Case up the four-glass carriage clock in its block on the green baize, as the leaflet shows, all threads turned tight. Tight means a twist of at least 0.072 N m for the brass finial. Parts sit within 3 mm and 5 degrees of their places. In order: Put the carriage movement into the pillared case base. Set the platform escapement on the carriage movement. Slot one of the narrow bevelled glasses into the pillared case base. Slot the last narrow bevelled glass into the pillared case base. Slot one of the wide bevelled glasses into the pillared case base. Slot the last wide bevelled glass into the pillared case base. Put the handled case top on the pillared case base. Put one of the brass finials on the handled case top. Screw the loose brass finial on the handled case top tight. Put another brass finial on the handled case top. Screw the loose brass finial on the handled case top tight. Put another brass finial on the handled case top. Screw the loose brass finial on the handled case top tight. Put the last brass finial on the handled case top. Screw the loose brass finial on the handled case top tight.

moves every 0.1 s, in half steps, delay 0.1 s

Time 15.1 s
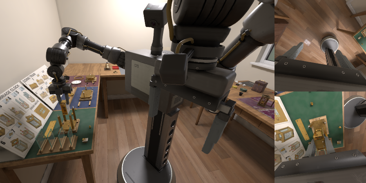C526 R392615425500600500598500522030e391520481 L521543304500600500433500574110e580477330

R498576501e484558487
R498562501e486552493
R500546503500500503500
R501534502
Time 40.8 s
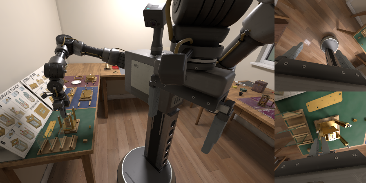C526 R393628415500600500478500598012e389529468 L521543304500600500433500574110e580477330

R494462468500452500500
R490482454500430500500e510490460
R489494444500414500500e508506451
R488502439500406500500
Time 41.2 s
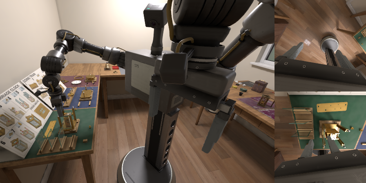C526 R392620409500600500450500587046e391524464 L522543304500600500433500574110e580477330

R487512438500404500500
R487520438500404500500
R489526441500408500500e514524439
R490526448500416500500e511528448
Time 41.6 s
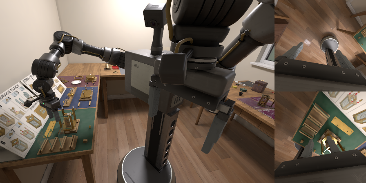C526 R389622397500600500408500538046e394525452 L521543304500600500433500574110e580477330

R489522457498430501500e508530459
R492518465498444501500e507524468
R495512475500462500500
R497508484500474500500
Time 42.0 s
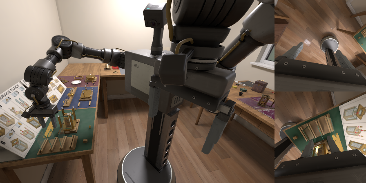C526 R387627388500600501400500490046e396531443 L521543304500600500433500574110e580477330

R499502493
hold
hold
hold
